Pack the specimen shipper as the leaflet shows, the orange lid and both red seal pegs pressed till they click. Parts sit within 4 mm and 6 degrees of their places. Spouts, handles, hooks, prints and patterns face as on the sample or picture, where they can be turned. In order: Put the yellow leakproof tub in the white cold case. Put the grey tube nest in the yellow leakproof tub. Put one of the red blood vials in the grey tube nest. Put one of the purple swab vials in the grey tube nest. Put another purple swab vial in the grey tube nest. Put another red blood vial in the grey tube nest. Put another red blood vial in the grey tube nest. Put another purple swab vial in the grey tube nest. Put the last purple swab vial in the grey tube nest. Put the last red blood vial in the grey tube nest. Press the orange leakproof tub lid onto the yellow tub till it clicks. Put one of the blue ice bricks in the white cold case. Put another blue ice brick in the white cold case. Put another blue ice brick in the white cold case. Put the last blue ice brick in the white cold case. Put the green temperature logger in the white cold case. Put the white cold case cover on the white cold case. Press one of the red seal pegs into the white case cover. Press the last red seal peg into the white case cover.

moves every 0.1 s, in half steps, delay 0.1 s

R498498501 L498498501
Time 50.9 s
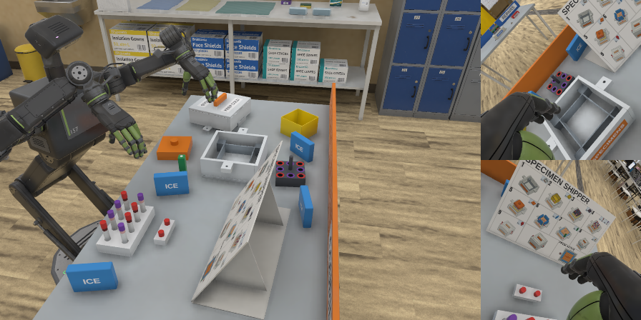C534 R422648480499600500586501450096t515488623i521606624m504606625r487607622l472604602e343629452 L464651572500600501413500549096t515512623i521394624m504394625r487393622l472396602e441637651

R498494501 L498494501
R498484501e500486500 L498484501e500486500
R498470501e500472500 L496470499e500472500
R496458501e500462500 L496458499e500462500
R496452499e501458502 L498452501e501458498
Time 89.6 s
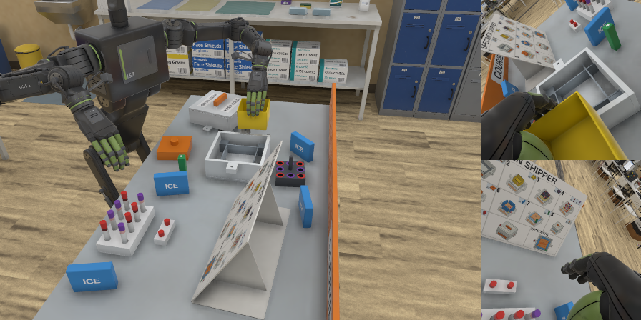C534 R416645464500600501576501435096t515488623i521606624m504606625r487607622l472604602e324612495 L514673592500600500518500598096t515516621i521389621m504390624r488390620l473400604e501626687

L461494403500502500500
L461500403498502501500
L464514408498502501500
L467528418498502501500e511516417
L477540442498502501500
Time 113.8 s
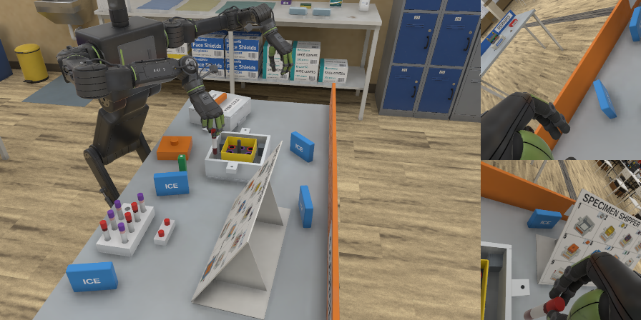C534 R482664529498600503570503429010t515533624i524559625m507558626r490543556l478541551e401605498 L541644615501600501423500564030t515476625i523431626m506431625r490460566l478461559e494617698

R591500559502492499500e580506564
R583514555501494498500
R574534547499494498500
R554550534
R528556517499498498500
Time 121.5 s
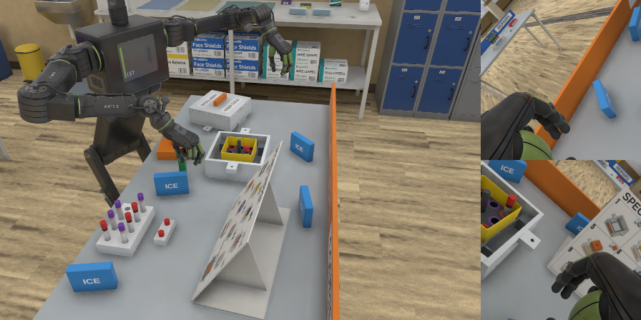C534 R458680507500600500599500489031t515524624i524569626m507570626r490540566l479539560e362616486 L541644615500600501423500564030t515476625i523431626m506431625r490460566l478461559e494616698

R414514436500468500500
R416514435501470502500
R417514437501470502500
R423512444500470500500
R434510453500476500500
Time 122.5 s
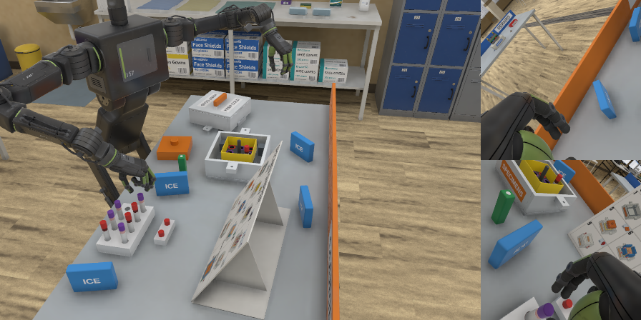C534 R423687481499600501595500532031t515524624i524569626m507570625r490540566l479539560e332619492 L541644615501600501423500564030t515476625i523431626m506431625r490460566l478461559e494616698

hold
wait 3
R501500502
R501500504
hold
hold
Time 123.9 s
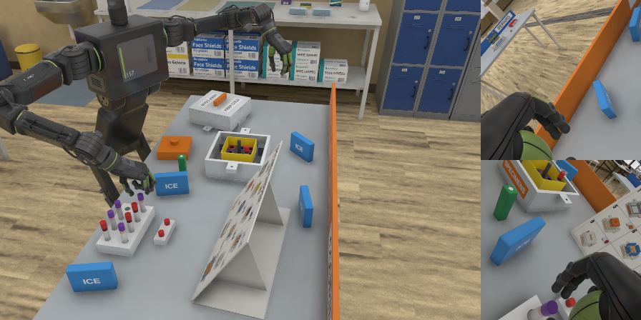C534 R423690481499600501595501532031t515524624i524569626m507570626r490540566l479539560e333620491 L541644615501600501423500564030t515476625i523431626m506431625r490460566l478461559e494616698

R498516501500498500500t500504500i500494500m500494500
R498508501
R498504501t500504501i500494500m500494500
R499502502t500504501i500494500m500494500
R499500502t500504500i500494500m500494500
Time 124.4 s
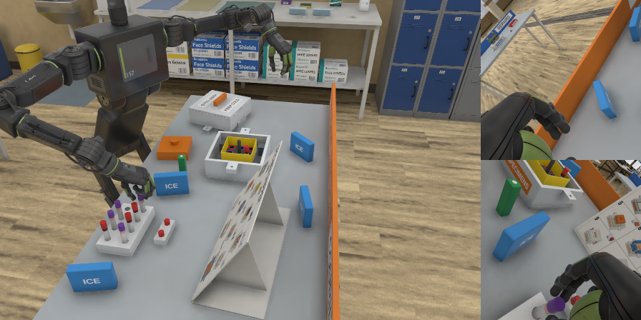C534 R423694481499600501595501533021t515527625i524563626m507563626r490540566l479539560e334621491 L541644615501600501423500564030t515476625i523431626m506431625r490460566l478461559e494616698

Rt500506500i500494500m500494500
Rt500506500i500493500m500494500
Rt500501499i500493499m500499499
Rt500505498i499497498m499497498
Rt501511497i498497498m499496498r500500498l500500498
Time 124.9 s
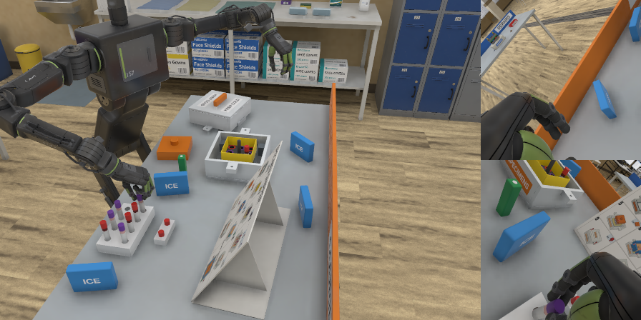C534 R423694481499600501595501533012t515530625i525555626m507558626r490540566l479539560e334621491 L541644615501600501423500564030t515476625i523431626m506431625r490460566l478461559e494616698

Rt502512497r500500497l501500497
R498496501
R498488501t501509498m500496498r500500497l501501497
R498478501i499495498r500500497
R498464501
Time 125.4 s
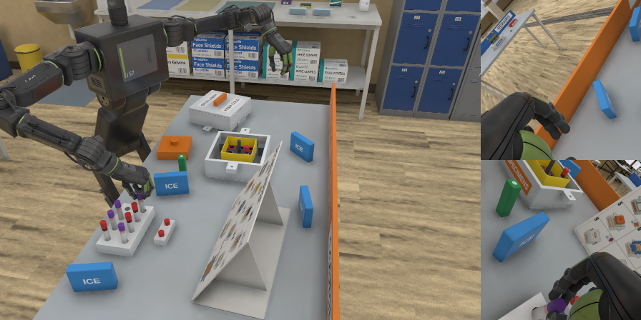C534 R423693481499600501594501533010t515532625i524557626m506558626r490540562l479540556e334621491 L541644615501600501423500564030t515476625i523431626m506431625r490460566l478461559e494616698

R499450502r500500497l500500498
R507436508
R518432518
R537434535501498502500r500501498l500501498
R559438551501494502500e547480482
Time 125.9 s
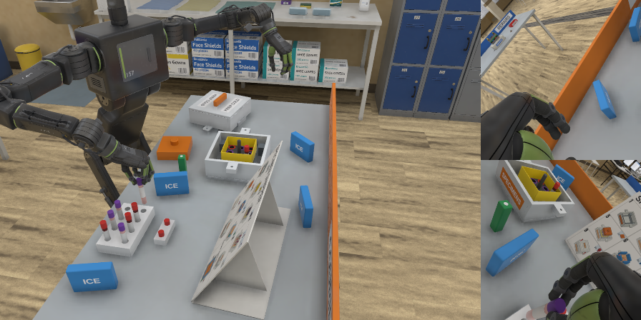C534 R426678484499600501595501533010t515532625i524557625m506558625r490540559l479540554e332618491 L541644615501600501423500564030t515476625i523431626m506431625r490460566l478461559e494616698

R573450562500492500500e562480484
R579464568500494500500t500509497r499501499l500501499e574482482
R580476572500494500500
R580476572500492500500
R580480572500492500500
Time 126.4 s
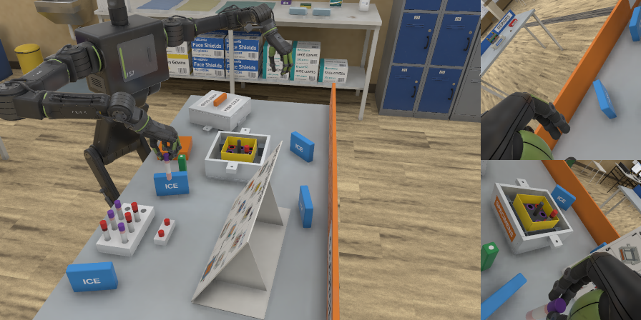C534 R446668501498600501592502538010t514532624i524557625m506558625r490542557l478542552e349614487 L541644615501600501423500564030t515476625i523431626m506431625r490460566l478461559e494616698

R582482572500494500500e596486499
R582484574500494500500e595482505
R582482574500492500500e600484512
R580484572500492500500e597486519
R580482572501494498500
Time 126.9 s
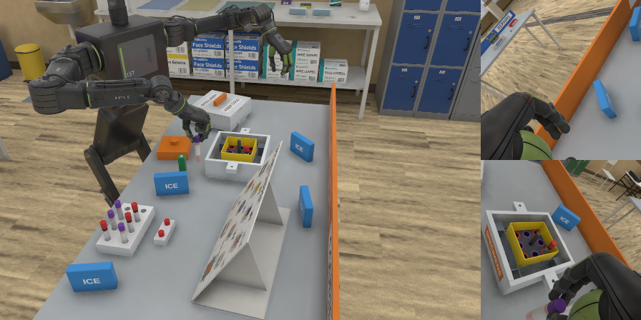C534 R469664520497600501589503545010t514532624i524557625m506558625r490542557l478542552e374610487 L541644615501600501423500564030t515476625i523431626m506431625r490460566l478461559e494616698

R579482570501494498500
R579482570500494500500
R582486572500492500500t501510497m500495498r500501499e596490549
R582490572499492498500t501511497i499495498
R581496570499494498500i499494498
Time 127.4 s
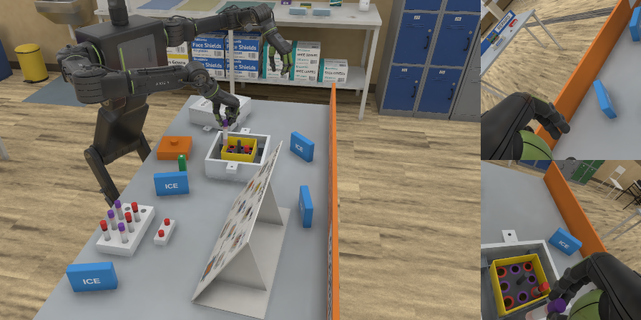C534 R492660539496600501586502551010t514532624i524557625m506558625r490542556l478542551e400607497 L541644615501600501423500564030t515476625i523431626m506431625r490460566l478461559e494616698

R577512569500494500500t501512497m500494498
R563536558500494500500
R546560543m500494497
R523568520499498498500e530536531
R506562505
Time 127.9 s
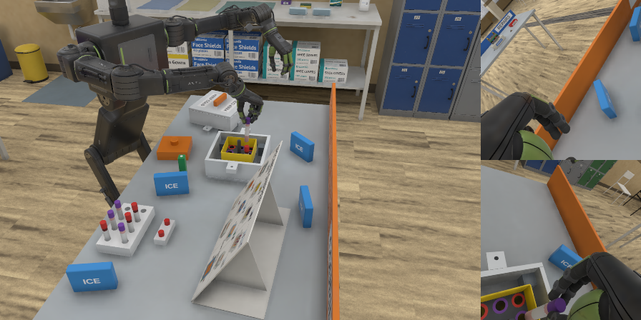C534 R510670554495600501584503555010t515532624i524557625m507558626r490543556l478542551e420613512 L541644615501600501423500564030t515476625i523431626m506431625r490460566l478461559e494616698

R498544499
R496526499
R496510501
hold
hold
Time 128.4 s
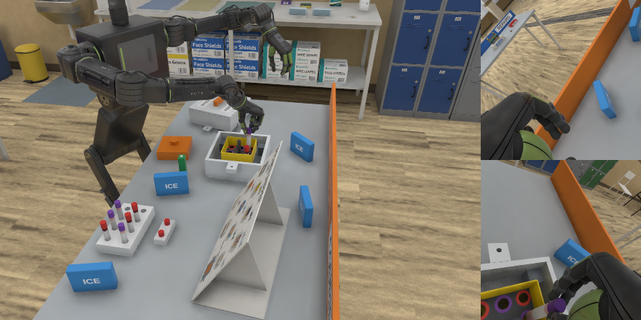C534 R510679555496600501584503555010t514532624i524557625m507558625r490543556l478542551e422619514 L541644615501600501423500564030t515476625i523431626m506431625r490460566l478461559e494616698

hold
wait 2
R495496497
hold
R495496497
hold
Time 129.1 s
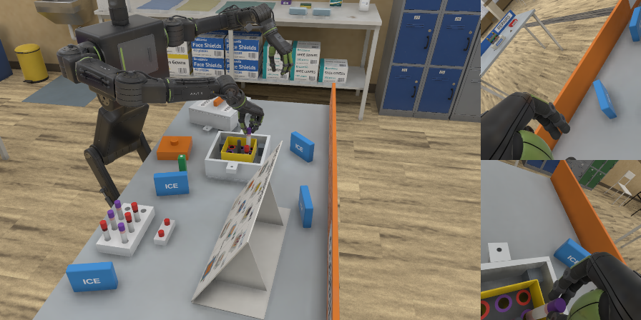C534 R510678554496600501583503555010t514532624i524557625m507558625r490543556l478542551e422619514 L541644615501600501423500564030t515476625i523431626m506431625r490460566l478461559e494616698

hold
Rt502512497
R496498501499500498500
R496500501
R496502499499502496500
R496502499499502496500
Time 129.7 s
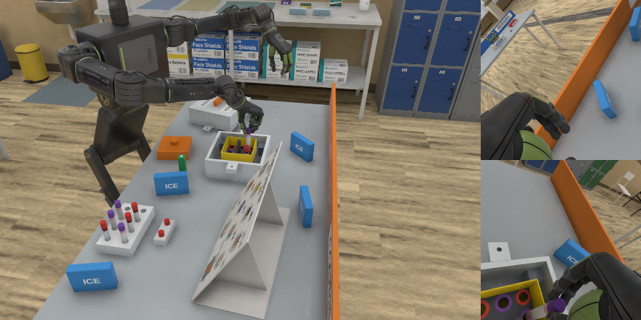C534 R510678554497600500584502555010t515532625i524557625m507558625r490543556l478542551e421619513 L541644615501600501423500564030t515476625i523431626m506431625r490460566l478461559e494616698

R496502499499500496500
R496504499499500496500
R496508501
R496510501
R498512499
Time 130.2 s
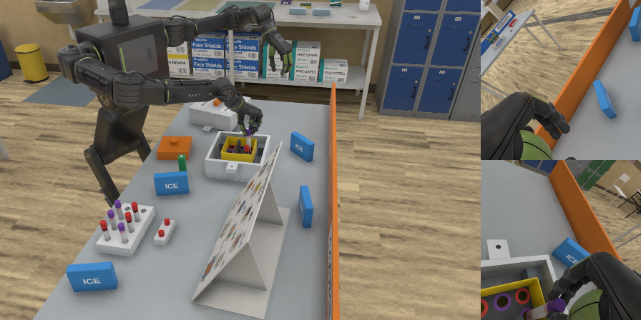C534 R509680554500600499584500554010t515532625i524557625m507558625r490543556l478542551e420619512 L541644615501600501423500564030t515476625i523431626m506431625r490460566l478461559e494616698

R498510499
R496506501
hold
hold
hold
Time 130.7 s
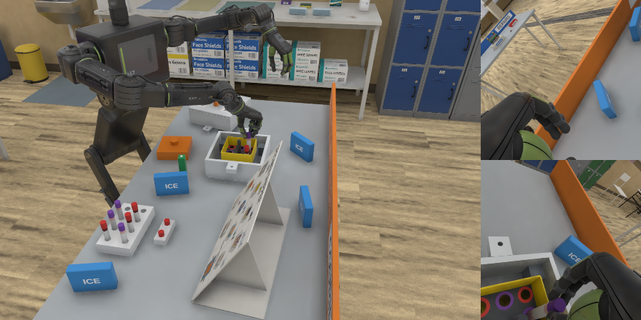C534 R509683554500600499584500554010t515532625i524557625m507558625r490543556l478542551e420621512 L541644615501600501423500564030t515476625i523431626m506431625r490460566l478461559e494616698

R498502499
R498510499
R498520501498498501500
R496526501
R496526501
R498520499
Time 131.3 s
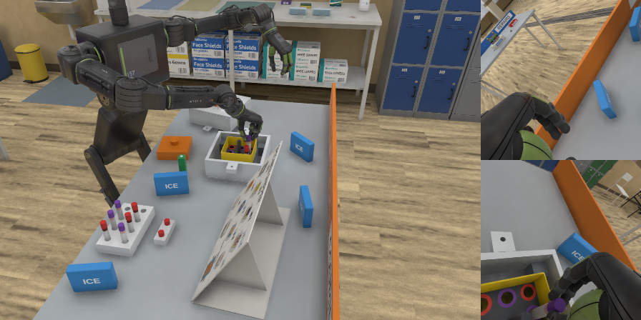C534 R509687554500600499583501555010t515532625i524557625m507558625r490543556l478542551e421623513 L541644615501600501423500564030t515476625i523431626m506431625r490460566l478461559e494616698

R496516499
R496510499
hold
hold
R498498501
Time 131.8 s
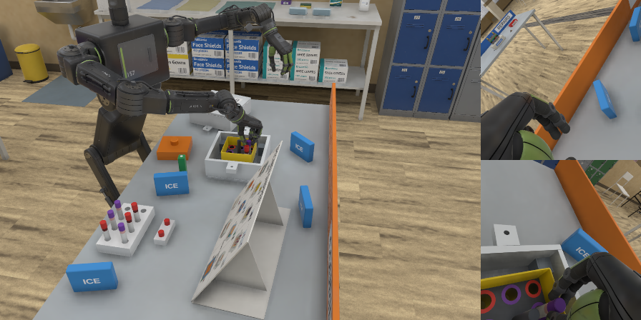C534 R509691554500600499584501555010t515532625i524557625m507558625r490543556l478542551e421626514 L541644615501600501423500564030t515476625i523431626m506431625r490460566l478461559e494616698

hold
Rt501509497i499495498m500496498
R496500499t500503499i500498499m500499499
Rt500499500i500501500m500501500e503498503
Rt500497500i500504500m500503500
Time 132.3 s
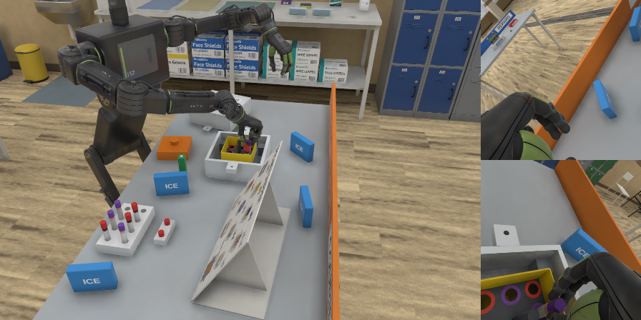C534 R509692554500600499584501555010t515532624i525557625m507558625r490543556l478542551e421626514 L541644615501600501423500564030t515476625i523431626m506431625r490460566l478461559e494616698

R496496501t500495500i500505500m500505500
R498488501t500492500i500511500m500510500r500499502l501498502
R498476499t500495500i499507500m500507500r500498506l500499503
R496460499t500497500i499507500m500506500r500500505l501498506
R491444497r500499503
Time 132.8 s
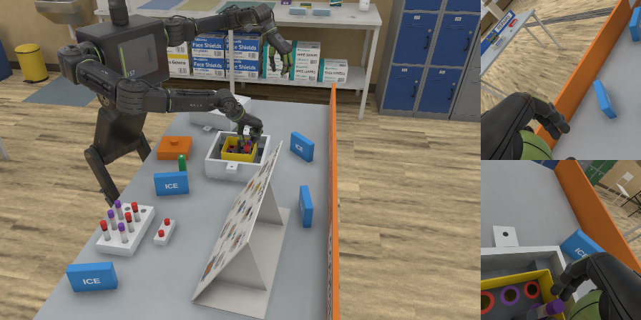C534 R509690554500600499584501555028t515524625i524567625m507567625r490541559l478540553e421624514 L541644615501600501423500564030t515476625i523431626m506431625r490460566l478461559e494615698

R474436483r500500502l500500503e482462476
R452434464r500500502l500500502e462458457
R430454446r500500502l500500502e439470443
R418472435502500501500r500500502e428484440
R412494430r500500502e418494443
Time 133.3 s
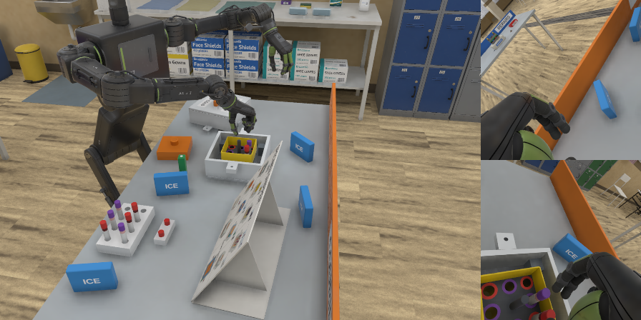C534 R501675547500600498584501555031t515524625i524570625m507570625r490541563l478539559e412615504 L541644615501600501423500564030t515476625i523431626m506431625r490460566l478461559e494615698

R415502433r500500502
R414508434r500499501
R414508434r500499501
R414512434e413510467
R413512432e411506474
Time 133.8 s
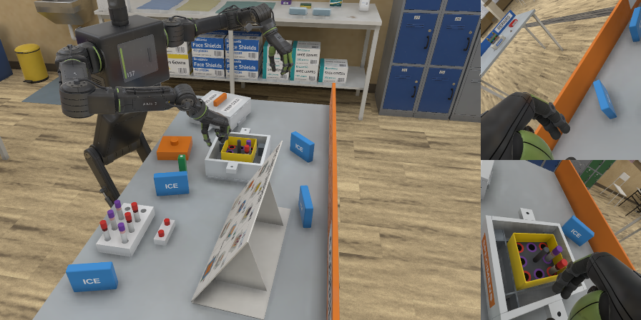C534 R478676529499600499584501555031t515523625i524570625m507570625r490540566l478539559e388616491 L541644615501600501423500564030t515476625i523431626m506431625r490460566l478461559e494616698

R415512431e411508481
R413512432e412510486
R414510436e412510493
R415510433e416510498
R415510433502498499500e420508503
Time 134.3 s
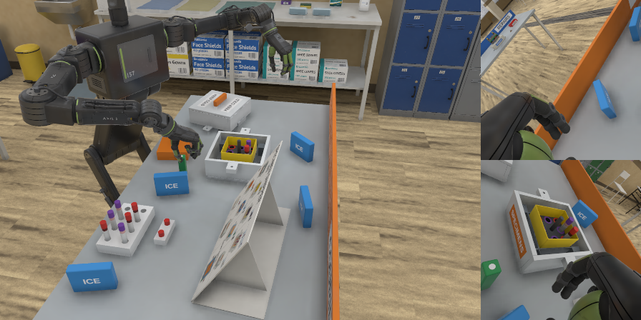C534 R455679511499600499584501555031t515523625i524570625m507570625r490540566l478539559e363618486 L541644615500600501423500564030t515476625i523431626m506431625r490460566l478461559e494616698

R413512432
R415512431
R417512433
R415512433
R416510435
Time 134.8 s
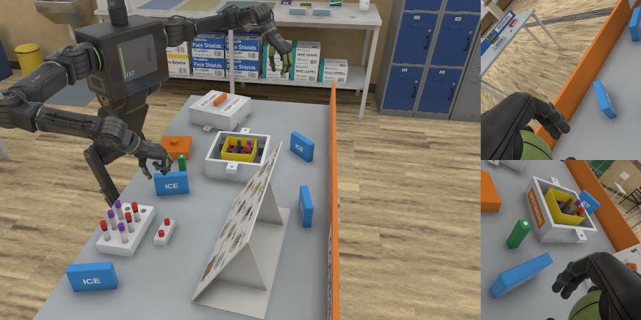C534 R433683493500600501583500555031t515523625i524570625m507570625r490540566l478539559e342620488 L541644615501600501423500564030t515476625i523431626m506431625r490460566l478461559e494616698

R418510437
R423510439
R435508449
R449506461
R465504475
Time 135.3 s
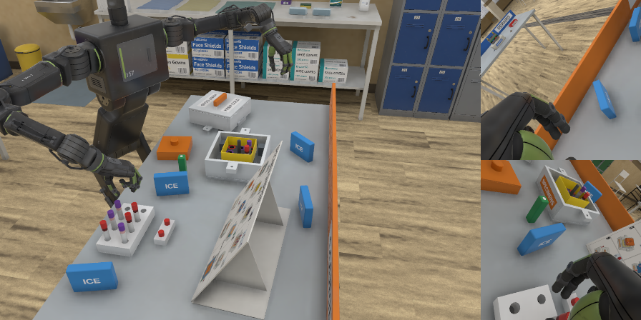C534 R412686477499600501583500556031t515523625i524570625m507570625r490540566l478539559e329621493 L541644615501600501423500564030t515476625i523431626m506431625r490460566l478461559e494616698

R479502485
R490498495
R496498499e501492498
hold
hold
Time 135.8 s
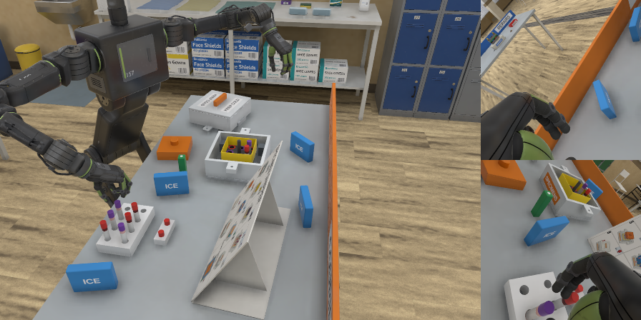C534 R407687473499600501583500556031t515523625i524570625m507570625r490540566l478539559e328620494 L541644615501600501423500564030t515476625i523431626m506431625r490460566l478461559e494616698

hold
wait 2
R501498502
R501498504
hold
hold
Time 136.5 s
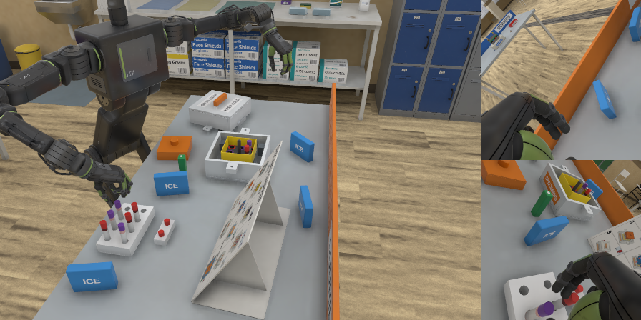C534 R407687473499600501583501556031t515523625i524570625m507570625r490540566l478539559e328620493 L541644615501600501423500564030t515476625i523431626m506431625r490460566l478461559e494616698

hold
R498504501
R498512501501500502500
R501522502
R501528502
R498524501
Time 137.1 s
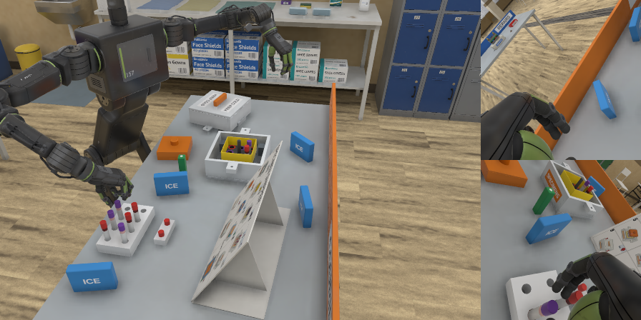C534 R407690473498600501583501556031t515523625i524570625m507570625r490540566l478539559e329620493 L541644615501600501423500564030t515476625i523431626m506431625r490460566l478461559e494616698

R498516501t500506500i500495500m500495500
R499510502
R499504502t500506500i500495500m500495500
Rt500505500i500495500m500495500
Rt500505500i500495500m500495500
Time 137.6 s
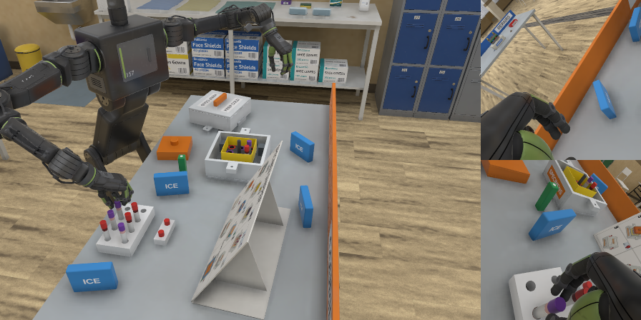C534 R407694473498600501583501556020t515530625i524565625m507564625r490540566l478539559e330621493 L541644615501600501423500564030t515476625i523431626m506431625r490460566l478461559e494616698

R498498501t500505500i500495500m500495500
Rt500505500i500495500m500495500
Rt500500499i500495500m499500500
Rt500505498i500499499m499498499
Rt501510497i499498499m499497498r500500498l501500499
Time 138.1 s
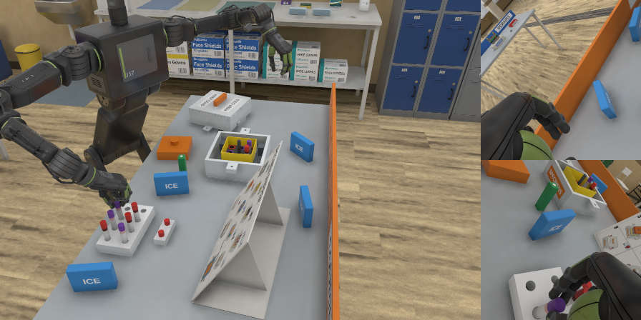C534 R407694473498600501583501556012t515532625i524559626m506560626r490540566l478539559e330621493 L541644615501600501423500564030t515476625i523431626m506431625r490460566l478461559e494616698

Rt501511497m500496498r500500497l501500497
Rt501509498i499496499
R499490502i499495498r500500497
R499478502r500500497l500500498
R500462500l500500498
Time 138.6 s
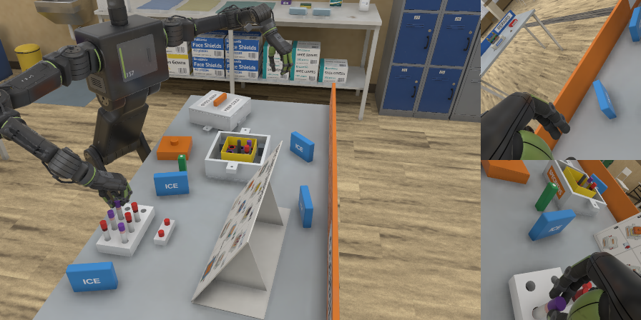C534 R407693473498600501583501556010t515534624i524560625m506560625r490540562l479540556e329621493 L541644615501600501423500564030t515476625i523431626m506431625r490460566l478461559e494616698

R501450502r500500497l500501498
R507438508
R515432516r500501497l500501498
R537434535
R559440551
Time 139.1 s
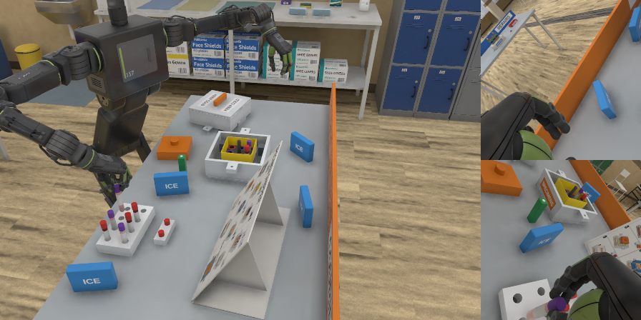C534 R410679475498600501583501555010t515534624i524559625m506560625r490540558l478541553e328619493 L541644615501600501423500564030t515476625i523431626m506431625r490460566l478461559e494616698

R575454563r500501499l500501498
R581468568e549488481 Le500502500
R584476571e559488480
R582482572r499501499e563492481
R582488572502502499500e573494485
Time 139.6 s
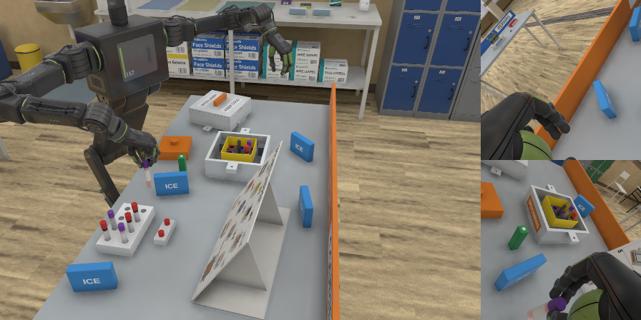C534 R431669492498600501583502555010t515534624i524560625m506560625r490541557l478542551e339616489 L541644615501600501423500564030t515476625i523431626m506431625r490460566l478461559e494616698

R584488573t501509497m500495498r500501499
R584488571r500501499
R582486572
R582486572e592488500
R581486570e593484506
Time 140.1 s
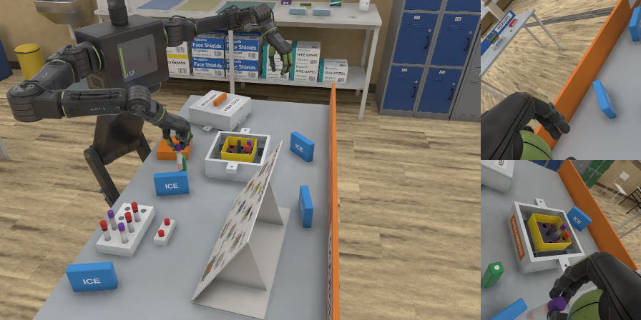C534 R454666511498600501584501555010t515534624i524560625m506560625r490543556l478542551e359615486 L541644615501600501423500564030t515476625i523431626m506431625r490460566l478461559e494616698

R583486569e598484513
R581488570t501510497i499495498e593486518
R581488570
R581488570t501511497i499494498m500494498
R581496570
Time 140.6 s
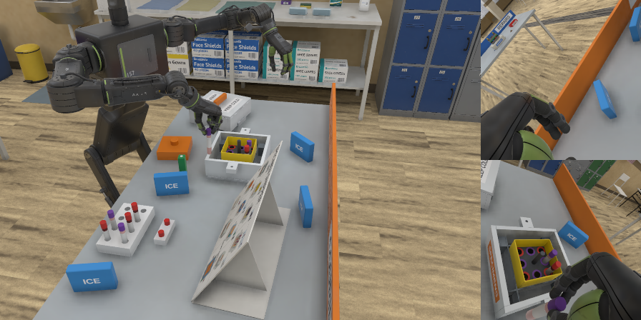C534 R477663530498600501584501555010t515534624i524559625m506560625r490543556l478542551e385611490 L541644615501600501423500564030t515476625i523431626m506431625r490460566l478461559e494616698

R581506568e595498547
R573524562499502498500
R562542555
R537554533
R515556514
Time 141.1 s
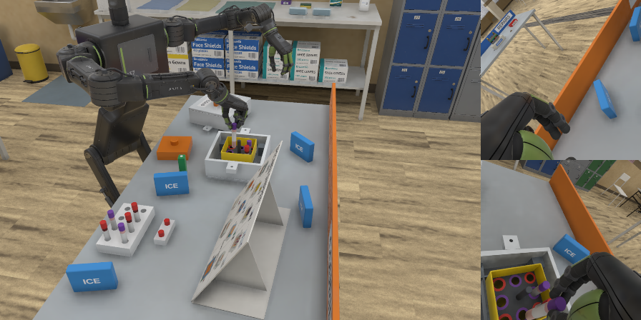C534 R497670546498600501584501554010t515534624i524559625m507560625r490543556l478542551e408612501 L541644615501600501423500564030t515476625i523431626m506431625r490460566l478461559e494616698

R501544502
R496528499
R496512499
hold
hold
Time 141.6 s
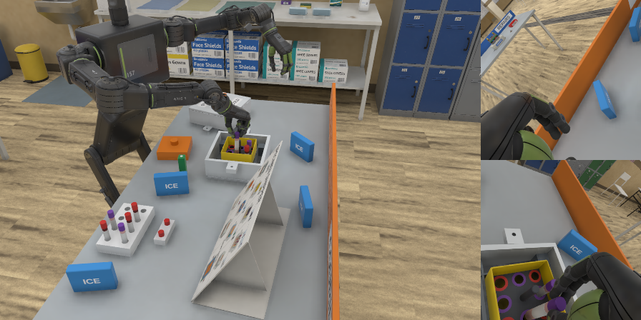C534 R498679547499600501584501554010t515534624i524559625m507560625r490543556l478542551e411618503 L541644615501600501423500564030t515476625i523431626m506431625r490460566l478461559e494616698

hold
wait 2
R495496497
R494496495
hold
hold
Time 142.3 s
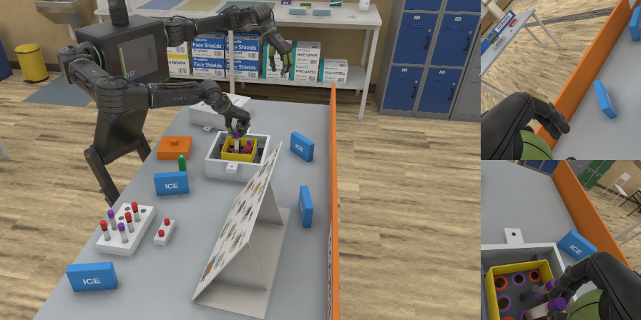C534 R498678547499600501584501554010t515534624i524559625m507560625r490543556l478542551e410618503 L541644615501600501423500564030t515476625i523431626m506431625r490460566l478461559e494616698

hold
R496500501498500499500
hold
R496500501497500497500
R496502501497498497500
R496504499497498497500
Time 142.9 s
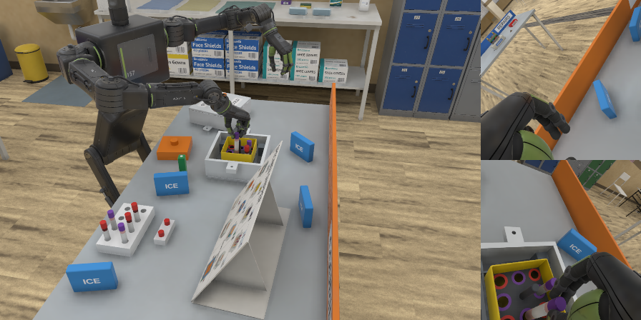C534 R498679547500600500584500554010t515534624i524559625m507560625r490543556l478542551e410618503 L541644615501600501423500564030t515476625i523431626m506431625r490460566l478461559e494616698

R496506499
R496508499499500498500e505500503
R498510501
R498510501t502511497i499495499m499494497
R498510501
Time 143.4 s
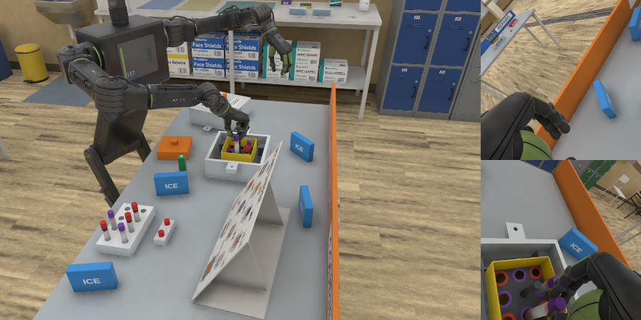C534 R498681547501600498584500555010t515534624i524559625m507560625r490543556l478542551e410618503 L541644615501600501423500564030t515476625i523431626m506431625r490460566l478461559e494616698

R496504499
hold
hold
hold
R498498501t500508498i499496499m500496499
R498504501
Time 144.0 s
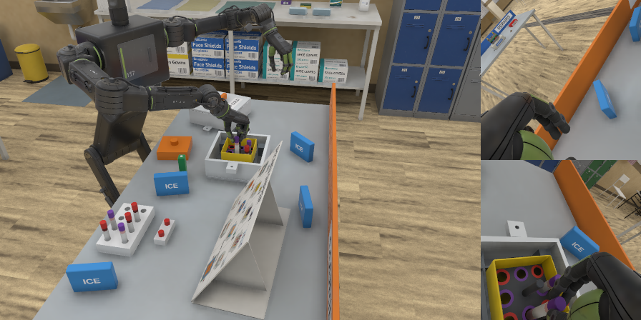C534 R498683547501600498584500555010t516534624i524560626m506559625r490543556l478542551e410619503 L541644615501600501423500564030t515476625i523431626m506431625r490460566l478461559e494616698

R498510501502502501500
R498518499m500496498
R498524499502500501500
R498526499
R498522501
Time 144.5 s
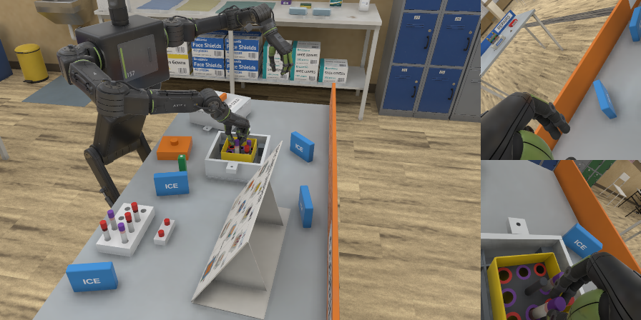C534 R498687547500600500584500554010t516534625i524560626m506559625r490543556l478542551e410622503 L541644615501600501423500564030t515476625i523431626m506431625r490460566l478461559e494616698

R498516501
R498510499
R496506499
hold
hold
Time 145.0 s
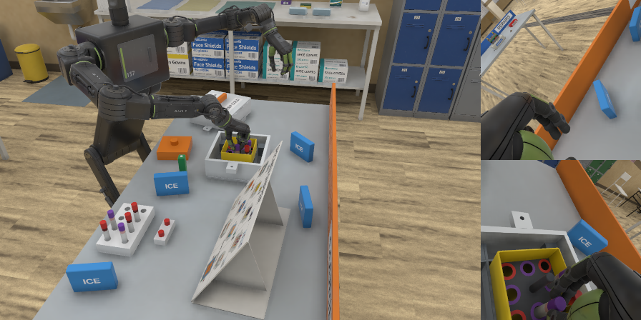C534 R498691547500600500584500555010t515534625i524560626m506559625r490543556l478542551e411625504 L541644615501600501423500564030t515476625i523431626m506431625r490460566l478461559e494616698

hold
Rt500504499i500498499m500498499
R498500499t501500500i500499500m500499500
Rt500498500i500502500m500502500
R496498501t500496500i500505500m500504500
R496490501t500492500i500508500m500509500r500499502l500499501
